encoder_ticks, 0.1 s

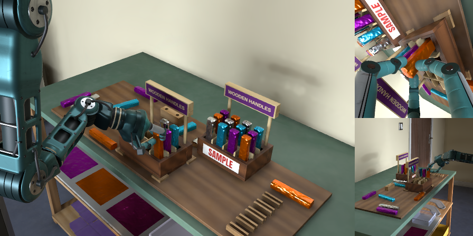R joints -56 -21 120 -65 -68 -69, 369 182 155, 61 33 -72, -74 58 -35, 22, tips 0 -23 152, 10 6 149, -20 12 152. Torso joints 787. Base. Camera 182 -732 834, 23 81 -55, 97 -26 2
1408,1811,3412,1306,1269,1261,22,0,-23,152,10,6,149,-20,12,152,787,0,0,2048

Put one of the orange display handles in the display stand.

1408,1812,3395,1306,1273,1271,7,-1,-9,146,9,5,148,-6,-3,143,787,0,0,2048
